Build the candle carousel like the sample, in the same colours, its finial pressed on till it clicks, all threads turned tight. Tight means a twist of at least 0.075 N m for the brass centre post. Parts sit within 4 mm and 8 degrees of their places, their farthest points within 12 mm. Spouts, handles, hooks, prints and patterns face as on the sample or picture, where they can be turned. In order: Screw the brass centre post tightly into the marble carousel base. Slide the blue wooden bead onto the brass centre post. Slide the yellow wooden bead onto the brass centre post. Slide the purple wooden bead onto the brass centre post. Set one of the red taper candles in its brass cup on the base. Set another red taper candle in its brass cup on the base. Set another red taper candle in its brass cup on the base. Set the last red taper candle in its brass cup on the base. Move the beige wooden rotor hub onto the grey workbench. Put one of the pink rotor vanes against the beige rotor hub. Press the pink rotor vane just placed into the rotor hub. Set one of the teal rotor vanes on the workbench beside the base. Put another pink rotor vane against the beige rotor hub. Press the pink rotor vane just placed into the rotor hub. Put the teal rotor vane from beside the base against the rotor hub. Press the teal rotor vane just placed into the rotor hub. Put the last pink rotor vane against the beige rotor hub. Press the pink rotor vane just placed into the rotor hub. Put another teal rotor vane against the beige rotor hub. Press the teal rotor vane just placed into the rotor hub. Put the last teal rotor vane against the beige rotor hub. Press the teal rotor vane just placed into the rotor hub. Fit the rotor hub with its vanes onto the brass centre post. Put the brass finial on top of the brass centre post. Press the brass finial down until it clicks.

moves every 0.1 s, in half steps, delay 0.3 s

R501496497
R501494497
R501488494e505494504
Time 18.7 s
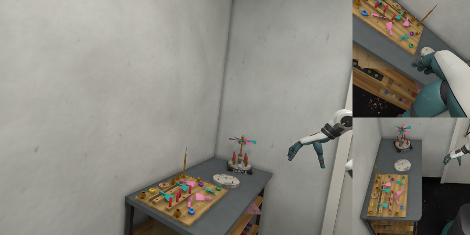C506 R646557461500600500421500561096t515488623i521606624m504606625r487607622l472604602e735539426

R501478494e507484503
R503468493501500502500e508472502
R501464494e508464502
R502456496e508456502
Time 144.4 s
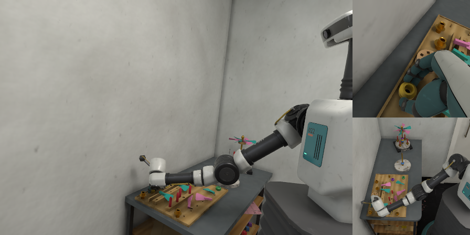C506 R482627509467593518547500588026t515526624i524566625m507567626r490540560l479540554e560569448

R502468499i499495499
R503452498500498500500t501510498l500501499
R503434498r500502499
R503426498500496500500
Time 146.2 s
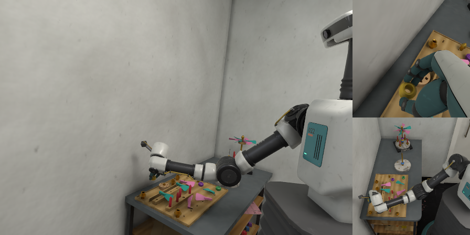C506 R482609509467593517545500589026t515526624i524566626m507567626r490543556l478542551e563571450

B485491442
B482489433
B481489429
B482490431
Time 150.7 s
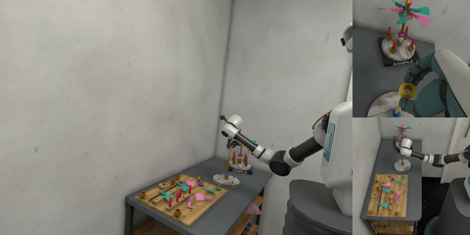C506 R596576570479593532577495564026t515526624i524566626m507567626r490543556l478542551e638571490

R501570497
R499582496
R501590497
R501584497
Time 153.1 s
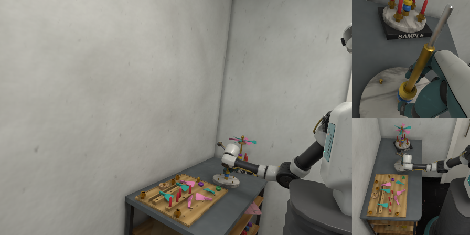C506 R596615570479592532577496564041t515519625i524574625m506575626r490541563l479539557e642580479

R515476469
R517468453t500499500i500501500m500501500r500499501
R508466435500498500500
R492468422500496500500
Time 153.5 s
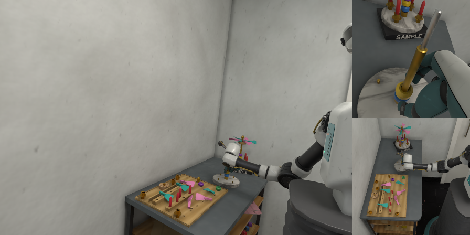C506 R597613568479592532577496564040t515519625i524574625m506574626r490541565l479539559e643581479

R467478416498494501500
R444488417498492501500
R424496428498492501500
R411502441498490501500
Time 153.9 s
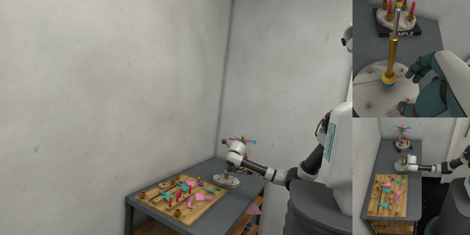C506 R597607554478592532576496565042t515519625i524575625m506575626r490540566l479539559e649584474

R404510455498488501500
R401518469498486501500
R401524488498486501500
R407526503498486501500
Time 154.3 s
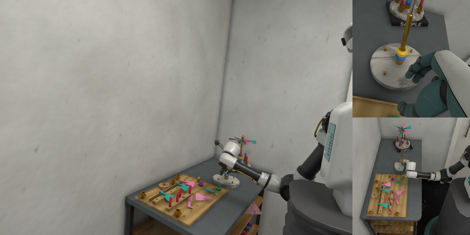C506 R581607540475592529571497570042t515519625i524575625m506575626r490540566l479539559e637588462

R419526515498486501500
R435524521499486503500
R457518518499490503500
R475512514499494503500
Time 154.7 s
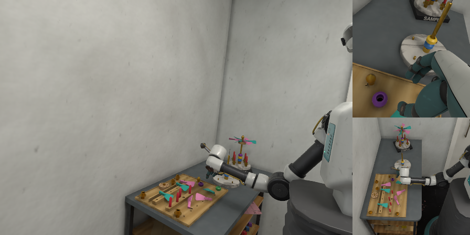C506 R560613539472593525564498577042t515519625i524575625m506575626r490540566l479539559e621585457

hold
R498498501500498500500
hold
R502496499
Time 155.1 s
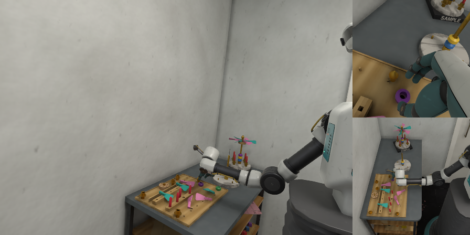C506 R552618542470593522559500581042t515519625i524575625m506575626r490540566l479539559e614580460

hold
hold
R502508499
R502520499
R500534500
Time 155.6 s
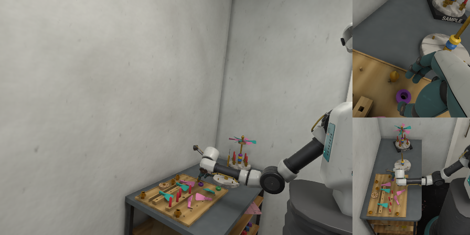C506 R552618543470593522558500581042t515519625i524575625m506575626r490540566l479539559e614580460

R500538500t500502500i500499500m500499500
R501532497t500506499i499497500m500497499r500500499
R501520497t500501500i500499500m500499500r500501500
Rt500505499i500498499m500497499
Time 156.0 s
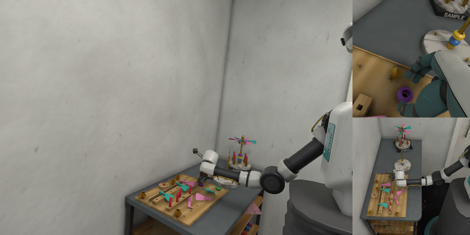C506 R552623543470593522558499581042t515519625i524575625m506575626r490540566l479539559e614580460

R501498497t500499500i500499500m501500500r500500501
hold
Rt499503500i500497500m500496500
Ri500495500
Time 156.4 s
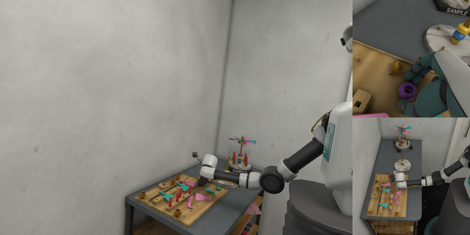C506 R552628543470593522558500581035t515523624i524573625m506573625r490541566l479539559e614580460

hold
Rt500503500i500496500m500496500
Rt500498500i500495500m500496500
Ri500501500m500499500
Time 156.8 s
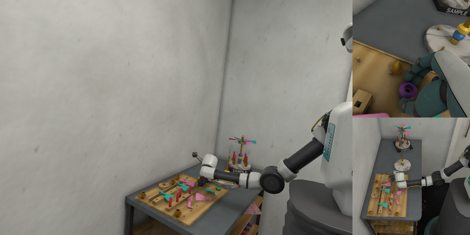C506 R552628543470593522558500581030t515525624i524569625m506569625r490540566l479539559e614580460

Rt501504500i500499500r500500499
Rt501511498i499499499m500498499r500500497l500500498
Rt501512498i499495499m500496499l501500497
Rt501509498m500495498r500500497
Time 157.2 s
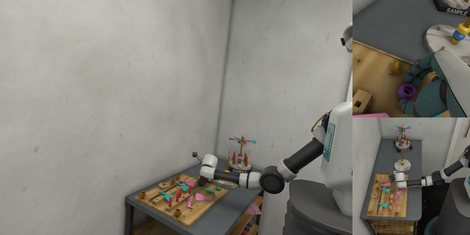C506 R552627543470593522558500581029t515523624i524567625m506567625r490540566l479539559e614580460

Rt500509498i499493498m500494498r500500497l501501498
Rr500500497l500500498
Rr500500497l500500498
Ri500494499r500500497l500500498
